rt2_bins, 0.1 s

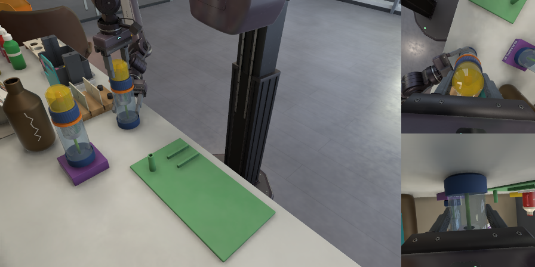R 407 -97 865, 58 74 -34, -78 62 0, 70. L 403 -100 1019, 0 0 -100, 90 43 0, 58. Base. Camera 668 718 1454, -44 -62 -65, -82 58 1

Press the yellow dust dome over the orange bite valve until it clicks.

0 128 128 129 128 128 128 116 128 128 132 128 128 128 137 128 128 128
